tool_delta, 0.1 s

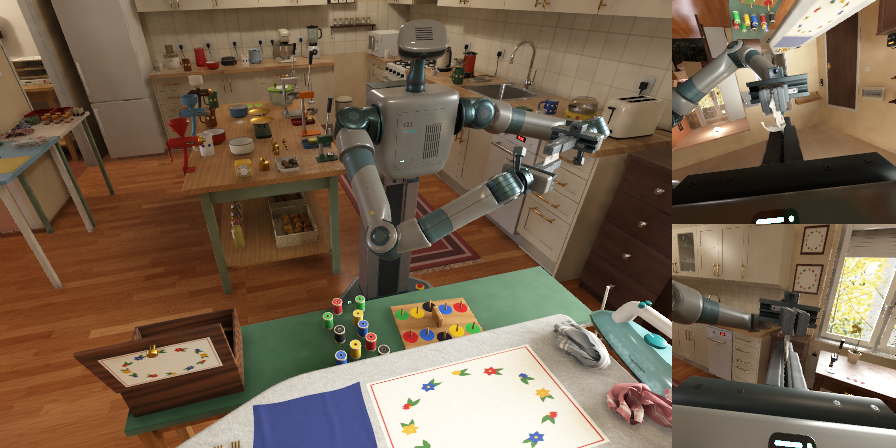R 631 447 1005, 81 -1 58, 58 0 -81, 2. L 584 389 967, -81 0 -59, 59 0 -81, 2. Base. Camera 1633, -2 54 84, 100 3 0

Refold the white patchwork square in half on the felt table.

R500500500500500500498 L492500500500500500498 B500500500
